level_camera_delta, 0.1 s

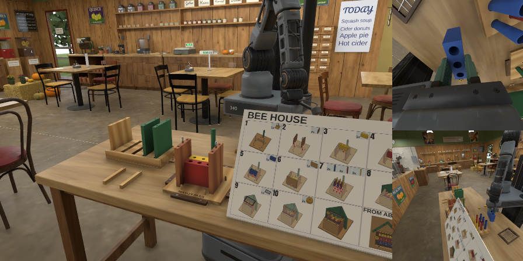R 332 339 950, 0 100 0, -68 0 -73, 30. Base. Camera 468, -1 33 94, 100 3 0

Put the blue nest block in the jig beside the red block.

R476451492500497500492 B500500500
